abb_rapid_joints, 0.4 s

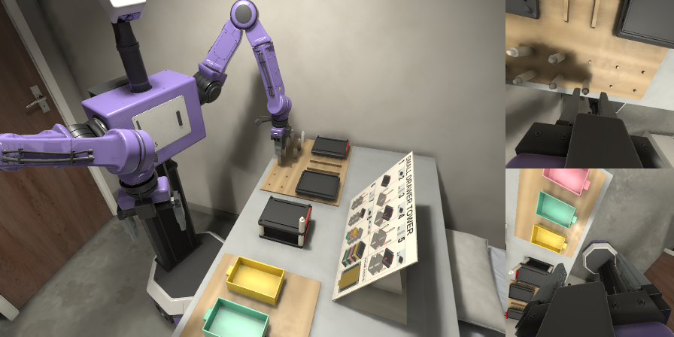R joints 145 52 47 104 88 106 -139, 473 -267 328, 0 0 -100, -58 -82 0, 94. L joints 162 27 -28 136 -37 -23 30, 310 398 100, 1 0 -100, 33 -94 1, 36. Torso joints 767. Base. Camera 941 -434 821, -55 57 -62, 75 65 -7
T_ROB_R: MoveAbsJ [145.4,51.7,47.3,104.0,87.5,106.4,-139.3], vmax, fine, tool0;
T_ROB_R: g_MoveTo 94.0;
T_ROB_L: MoveAbsJ [162.4,27.2,-28.3,135.7,-36.8,-23.3,29.9], vmax, fine, tool0;
T_ROB_L: g_MoveTo 35.8;
Set_torso [767.4];
Set_base [0.0,0.0,0.0];

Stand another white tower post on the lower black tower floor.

T_ROB_R: MoveAbsJ [145.5,51.7,47.3,104.1,87.5,106.4,-139.3], vmax, fine, tool0;
T_ROB_L: MoveAbsJ [163.0,27.2,-30.5,136.4,-37.8,-22.4,28.7], vmax, fine, tool0;
Set_base [-0.1,0.0,0.0];
